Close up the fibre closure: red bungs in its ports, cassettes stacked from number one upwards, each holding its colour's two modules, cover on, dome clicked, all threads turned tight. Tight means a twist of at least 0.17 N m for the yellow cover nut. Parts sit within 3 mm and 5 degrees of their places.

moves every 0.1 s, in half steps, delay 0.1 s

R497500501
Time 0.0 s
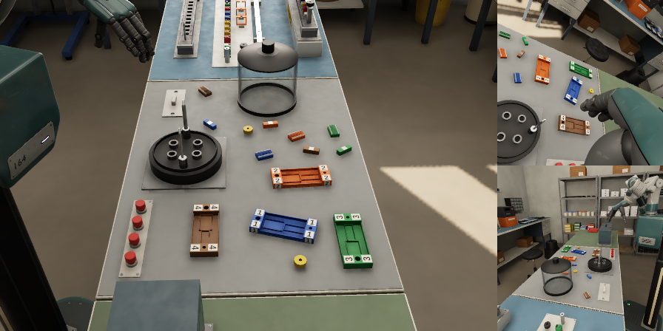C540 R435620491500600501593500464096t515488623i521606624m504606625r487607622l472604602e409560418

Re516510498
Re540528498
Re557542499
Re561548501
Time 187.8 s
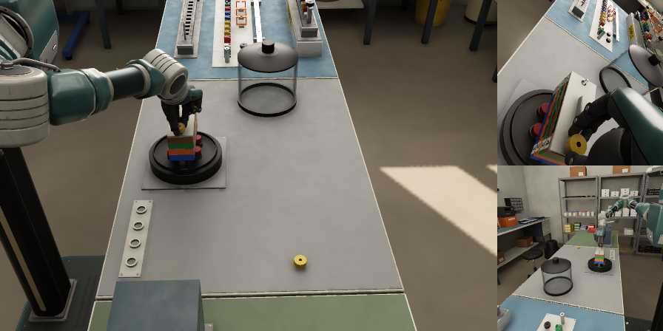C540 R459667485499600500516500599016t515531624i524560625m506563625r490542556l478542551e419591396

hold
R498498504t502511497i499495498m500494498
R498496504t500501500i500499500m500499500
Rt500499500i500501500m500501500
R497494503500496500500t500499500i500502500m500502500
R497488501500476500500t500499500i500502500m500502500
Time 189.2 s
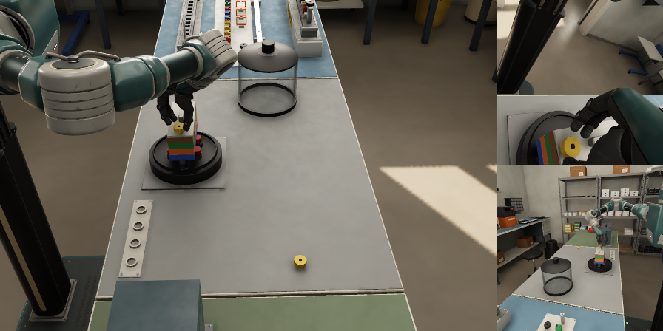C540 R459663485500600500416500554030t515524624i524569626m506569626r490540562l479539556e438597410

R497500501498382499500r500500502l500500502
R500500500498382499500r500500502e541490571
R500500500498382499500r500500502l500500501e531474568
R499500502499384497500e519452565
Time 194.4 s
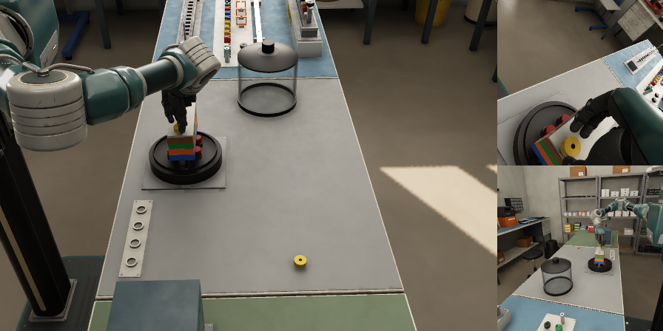C540 R459663485500600499447500585030t515524625i524568625m507569625r490542559l478541554e430597402

R497498501500388500500r500500504l501498504
R500500500498388499500r500500502e559484579
R500500500498388499500r500500502l501499503
R499500502498386499500r500500502e544484574
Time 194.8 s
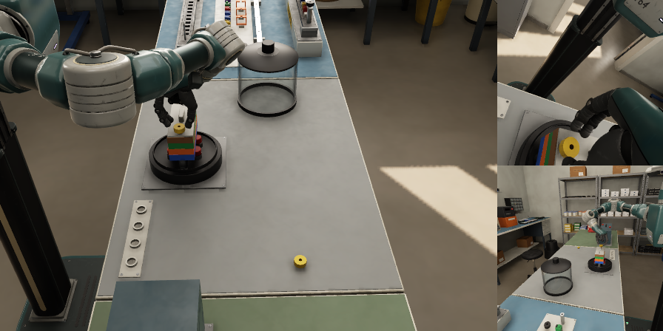C540 R459663485500600500402500519031t515524625i524569625m507570626r490541564l478539558e444597418

R499500502498386499500r500500502e533478567
R500500500497388497500r500499501e522450569
R500500500499388497500e509432563
R499498502498388499500e502440549
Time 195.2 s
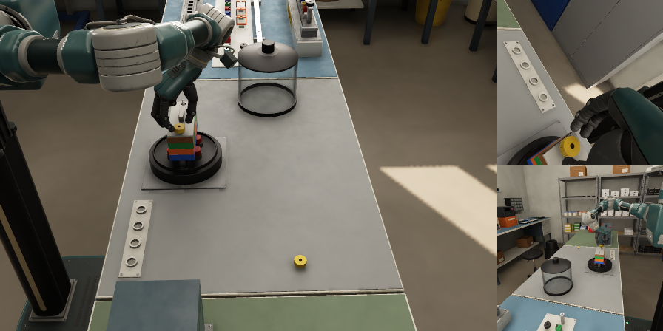C540 R460663485501600500419501441031t515524625i524569625m507570626r490541566l479539559e451591432

R499498502498388499500
R499502502498388499500e497480512
R499506502500388500500t500504500i500498500m500497500
R498508504500388500500t500506500i500495500m500494500
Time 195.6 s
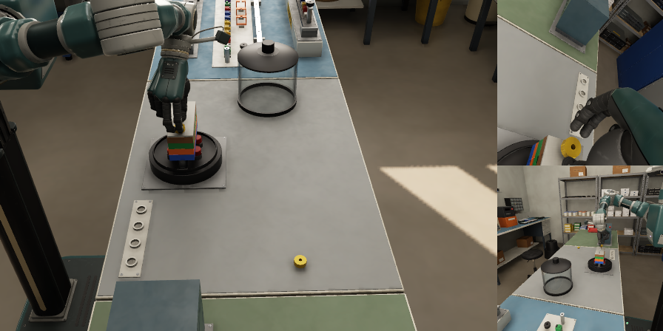C540 R460663485501600500488500401031t515524625i524569625m507570626r490540566l479539559e451582439

R496510505500392500500e483488470
R496510505498412499500t500505500i500495500m500494500
R498506504498436499500t499500500i500495500m500494500
R499506502500468500500i500495500m500499499
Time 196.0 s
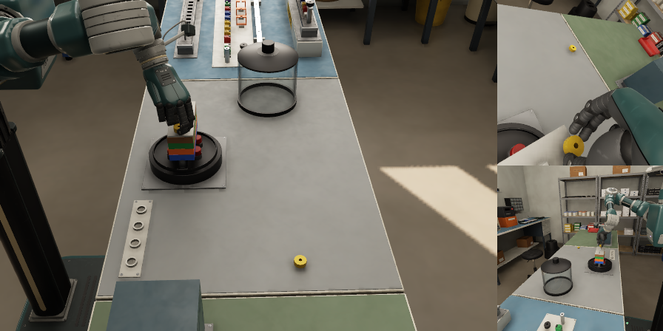C540 R460665485501600501560500420020t516529625i524564625m507564626r490540566l479539559e448580434

R499504502500496500500i500495500
R497504503500526500500t500506499i499499500m500497499
R497502503500550500500t501514497i499497499m499493499r500500498l500501498
R497500501500578500500t502519494i498494497m499491497r500500497l501500497
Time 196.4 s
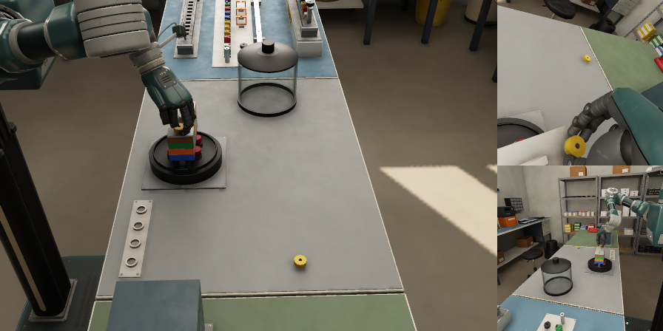C540 R460666485501600500565500424019t515527625i524560626m507562625r490540566l479539559e448580433

R497500501500600500500t502518494i498492497m499489496l501500497e519518530
R497500501500610500500t502516495i499493497m500491496r500500497l501500498
R497500501500612500500t502517495m500490496r500500497l500500498
R497500501500612500500t502519494i499491497m499489495l500500498e506520496
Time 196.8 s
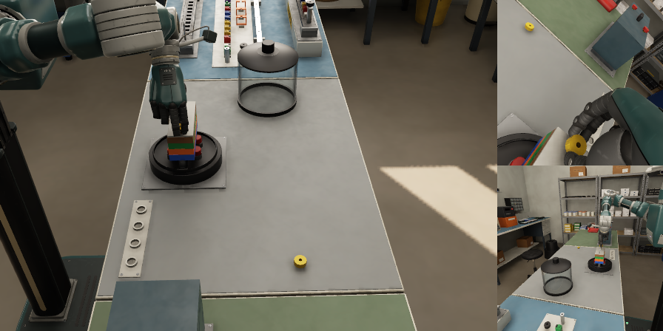C540 R460666485501600500505500400016t515530624i523560625m506562626r491540563l479539556e452584439

R497500501500610500500t502520493m499488495r500500497l500500498
R497500501500610500500l500501498
R497500501500612500500t501517495i498493498m500490496r499501497l500501498e487514459
R497500501500612500500t501515496i498494498m500491497l500501498
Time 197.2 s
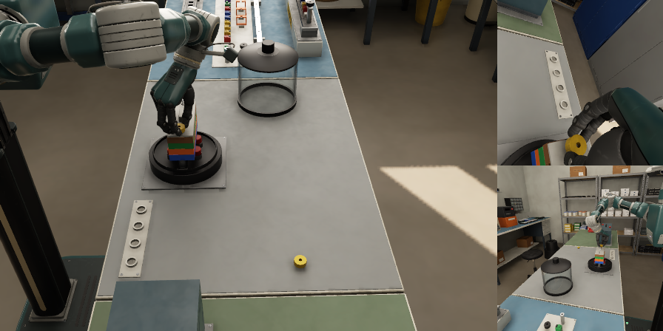C540 R460666485501600500431500428015t515530624i524560625m506562625r491540559l479540554e452588436

R497500503501610498500
R497500503501610498500t502517495i499493498m499489496r500501499l500501499
R497500503500612500500t502519494i499491497m499488495e457504428
R497500503500612500500t502520493r500501499l500501499
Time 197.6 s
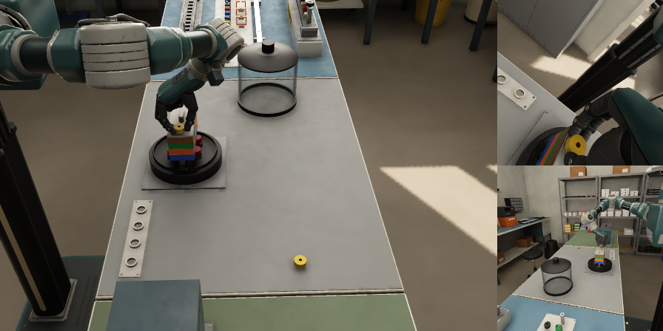C540 R459666485501600499400501501016t515530624i524560625m507562626r490541557l478541552e447591424

R497500503500610500500r500501499
R497500503501610498500t502517495i498493498m499490496
R498500504501610498500t502515496i498494498r500501499
R498500504500610500500t502517495i498493497e424518429
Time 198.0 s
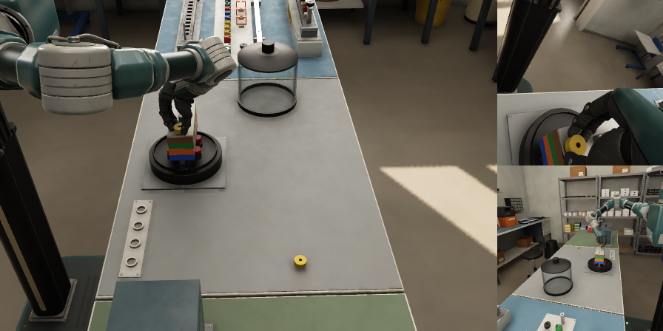C540 R459667485500600499432500573016t515530624i524560625m506562626r490542556l478542551e435590409

R498500504500606500500t502520493i498491496m500488495e428518440
R499500502501588498500e444512459
R498500504501566498500e459502473
R498500504500538500500i499491497
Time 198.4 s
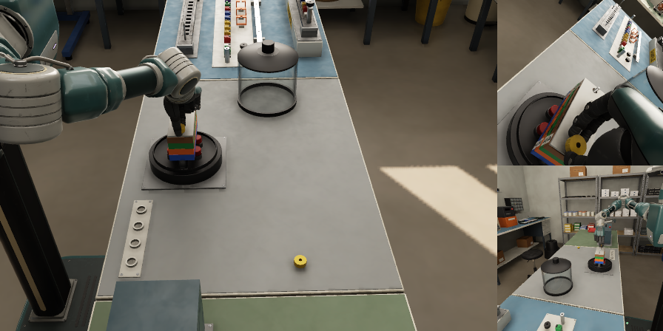C540 R459667485500600500499500600016t516530624i523560625m506562626r490543556l478542551e421592397

Rt501514496i499494499m499491497
hold
hold
R499498502t501513497i499495498m500493497
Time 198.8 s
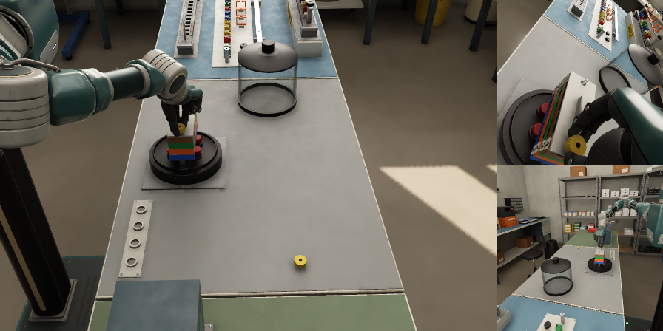C540 R459667485500600500516500599016t516530624i524560625m506561626r490543556l478542551e419592395

R499496502t500505499i500498499m500497499
Rt500499500i500501500m500501500
R497494501500498500500i500501500m500501500
R497488501500478500500t500499500i500502500m500502500
R497484501498452499500t500498500i500502500m500502500
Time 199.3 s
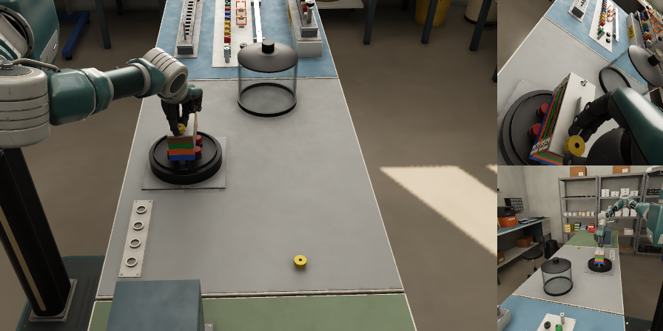C540 R459666485500600500514500599020t516528625i524562626m506563626r490543556l478542551e419592395

R499488502498422499500t500495500i500506500m500506500r500500501l500500501e540532518
R499492502500400500500i500507500m500506499r500500503l500498504e560534533
R497496503501390503500t500498500i500505500m500504499r500497505l500499503
R497498503500388500500r500498506l501498505
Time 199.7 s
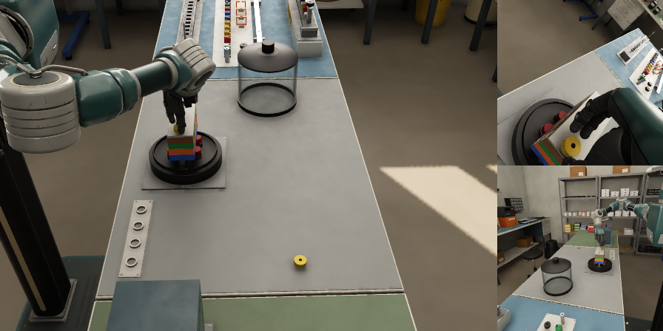C540 R459663485500600500456500590030t516523625i524568626m506569626r490542558l478541553e426597399

R497500503500388500500r500499503l501500503
R497500501498386499500r500500502l500500503
R500500500498386499500r500500502l500500502e562484582
R500500500498388499500
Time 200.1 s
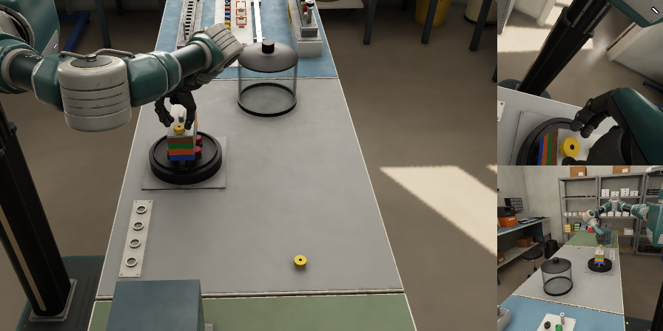C540 R459663485500600500404500528031t516524625i524569626m506570625r490540562l478540557e441599413

R499498502498388499500r500500502l500500501e541482571
R497500501498388499500r500500502l501500501e532480565
R499500502498388499500r500500502e522460563
R499500502498388499500e512444560
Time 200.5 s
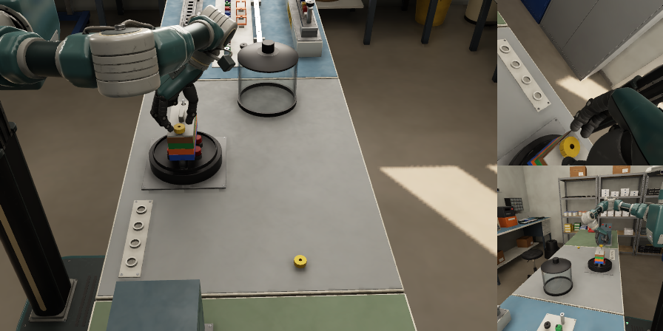C540 R460663485500600500414501450031t516524625i524569626m506570625r490540565l479540559e450594428

R499498502498388499500l500499501e502436554
R499498502498388499500
R499502502500388500500e494474513
R499506502500388500500t499504500i500497500m500497500
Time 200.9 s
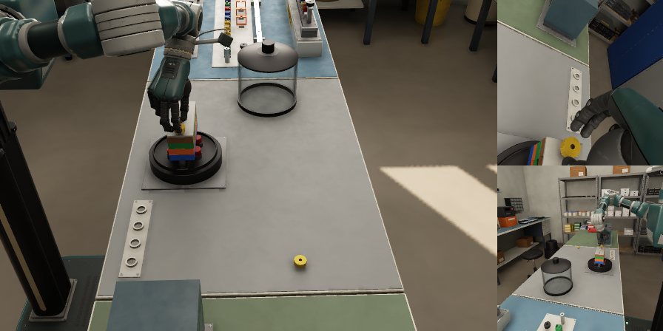C540 R460663485501600500478500402031t516524625i524569626m506570625r490540566l479539560e451583439

R499508502500388500500t499506500i500494500m500495500
R497510503500392500500t500506500e483488470
R496510505498410499500t500506500i500494500m500495500
R496508505498436499500t500501500i500494500m500495500
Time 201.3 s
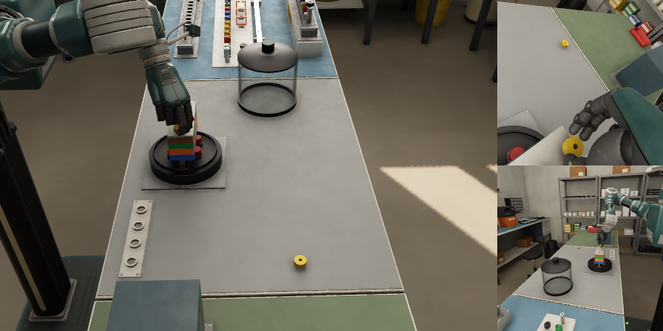C540 R460665485501600501554500416021t515528625i524564626m506565625r490540566l479539560e449580435

R498506504500468500500t499500499i500494500m500495500
R499504502500498500500t500506498i499497499m500499499
R499502502500526500500t501516496i498495498m500497498r500500498l500501498
R497502503500550500500t502523493i498492497m500494497r500500497l501500497
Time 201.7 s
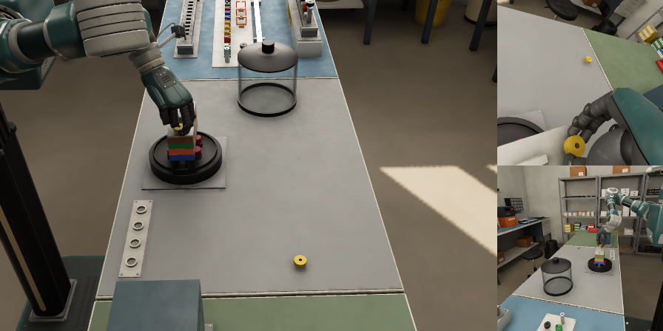C540 R460666485501600500565500424018t515529625i524560626m506562625r490540565l479539559e448580433

R497502501501578498500t502523493i498491497m500492497l501500497
R498502499500600500500i498490496m500491496r500500497l501501497e519518530
R498502499500610500500r500500497l501500497
R496502498500612500500r500500497l500500498
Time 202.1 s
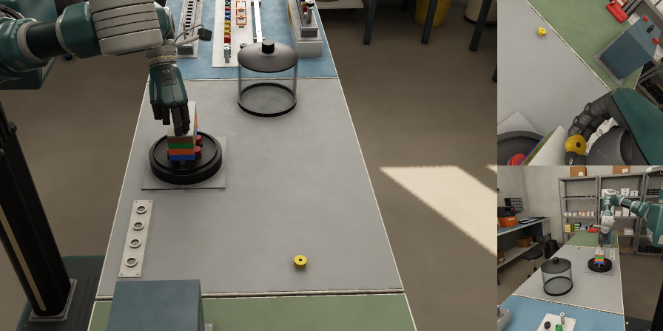C540 R460666485501600500515500401016t515531624i524560625m506563625r490540562l479540556e451583438

R496500498500614500500r500500497l500500498
R496500500500614500500e500518485
R496502500500612500500t504521493r500501497l500501498
R495500502500612500500
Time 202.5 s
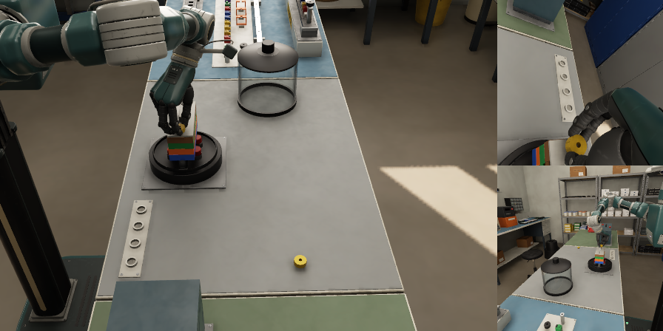C540 R460666485501600499438500421016t514531624i523560625m506563625r491540559l479540553e452587438

R495500502502612501500
R495502502502612501500r499501499l500501499e474510440
R495502502500612500500
R497500503500612500500
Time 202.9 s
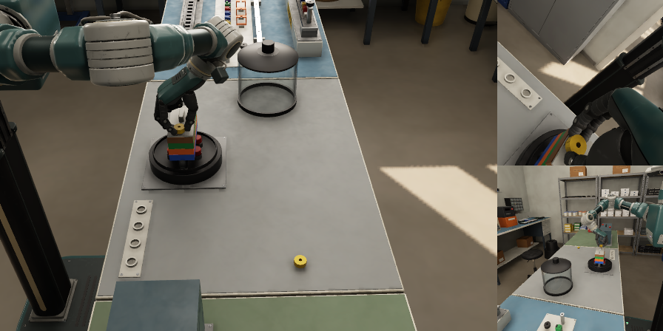C540 R460666485500600499400500491016t515531624i523560625m506562625r490541557l478541552e449590428

R497500503501612498500i499491497r500502499l500501499
R497500503501612498500e438500422
R497502503501610498500
R497502503500610500500e429504429
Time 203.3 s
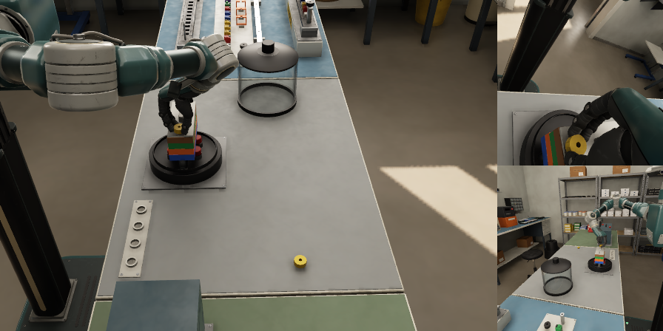C540 R459667485500600499425501567016t515531624i524560625m506562625r490543556l478542551e438590412

R498500504500610500500e426518430
R498500504501606498500e428518440
R498500504503588499500e440514453
R498500504503566499500e459510473
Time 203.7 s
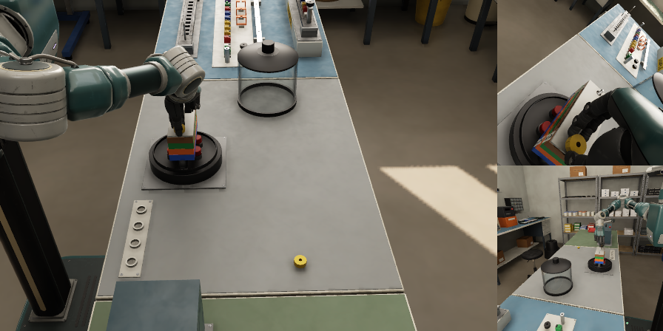C540 R459667485500600499493501600015t515531624i524560625m506563625r490543556l478542551e424592399

R500500504500538500500e479510484
hold
hold
R498500504
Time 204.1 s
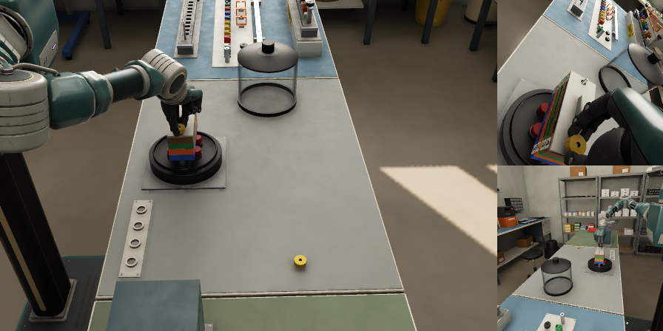C540 R459667485500600500517500599016t515531624i524560625m506563625r490543556l478542551e419593395

Rt503517495i498493498m499493498
Rt501507498i499497499m500497499
R498498504t500499500i500501500m500501500
R498496504t500499500
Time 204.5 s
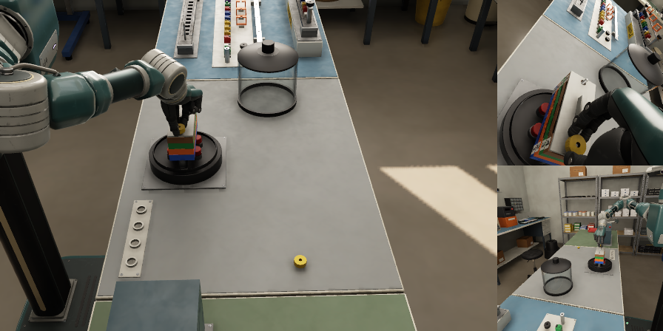C540 R459667485500600500517500599017t516530625i524561625m506563625r490543556l478542551e419593395

R499494502500498500500t500499500i500502500m500502500
R497490501500480500500t500499500i500502500m500503500
R497486501500456500500t500496500i500506500m500505500r500499501l500500501
R497488501498424499500t499495499i500506500r500498504l500498504e537530516
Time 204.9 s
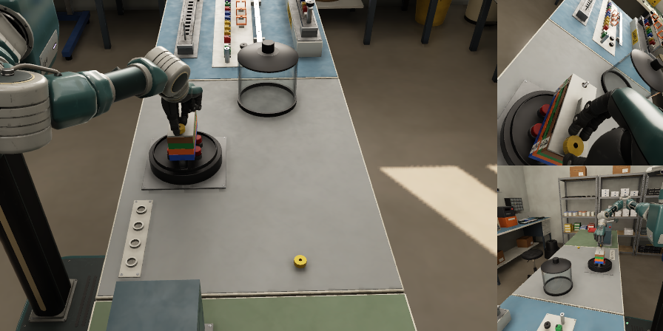C540 R459665485500600500507500600022t516527625i524563625m506566625r490543556l478542551e419594395

R499492502498402499500t500497499i500505500l501497504
R498496504499390502500t500499500r500499506l500499503
R498496504499386502500l501498503
R497498503500386500500r500500504l501498503
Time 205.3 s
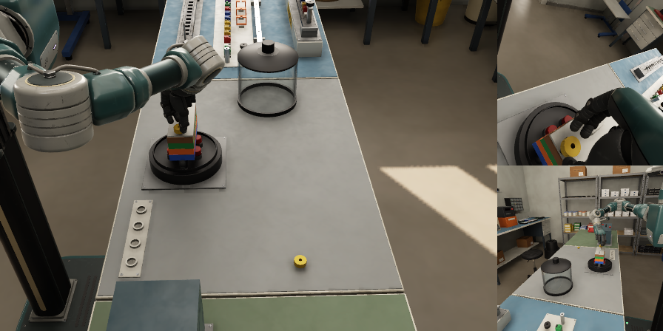C540 R459664485500600499440501580030t515524624i524569625m506569625r490541562l478540555e430598402

R497500501500388500500l501499503
R498500499500388500500r500500502e560488577
R500500500498386499500i499500500
R499500502498386499500r500499501l500500501e544480574
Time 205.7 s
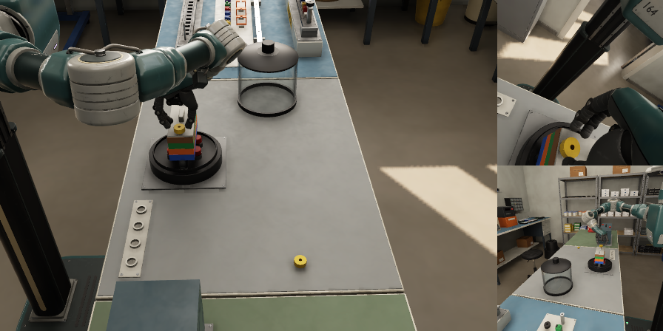C540 R459663485500600501401500511030t515524625i524569625m506569625r490541565l479538558e444599417

R499500502498388499500r500499501
R499500502499388497500l500501501e523452567
R499500502499388497500e513434565
R499498502498388499500e504436554
